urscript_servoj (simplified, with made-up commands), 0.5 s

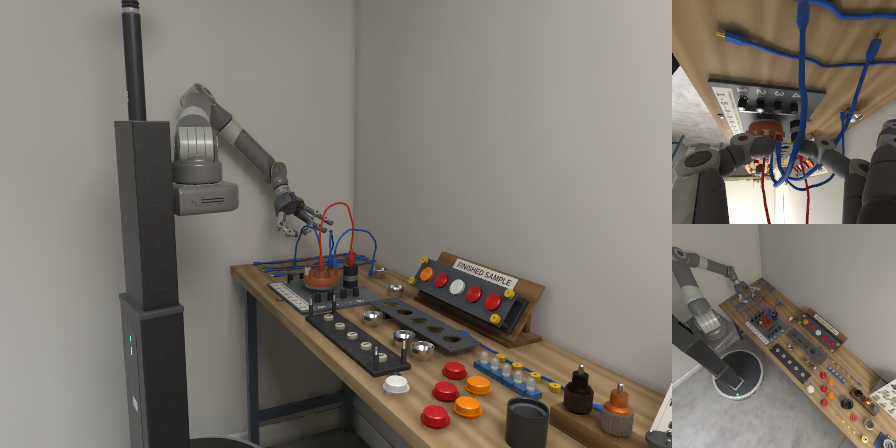R joints -71 63 -47 106 -152 -53 -138, 502 122 154, 4 -61 -79, 100 -3 7, 20, tips 0 -23 158, 30 124 158, 0 21 160, -30 124 157. Torso joints 977. Base. Camera -526 -1517 558, 58 80 -18, 81 -59 1
servoj([-1.2445, 1.1069, -0.8245, 1.8485, -2.6518, -0.9333, -2.4141])
rq_move(221)
set_thumb([0.000, -0.023, 0.158])
set_index([0.030, 0.124, 0.158])
set_middle([0.000, 0.021, 0.160])
set_ring([-0.030, 0.124, 0.157])
set_torso([0.977])
set_base([0.000, 0.000, 0.0000])

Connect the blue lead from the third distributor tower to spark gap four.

servoj([-1.1726, 0.9641, -0.7058, 1.9098, -2.6328, -0.7450, -2.6580])
rq_move(220)
set_index([0.030, 0.125, 0.157])
set_middle([0.000, 0.020, 0.160])
set_base([0.000, 0.000, 0.0003])
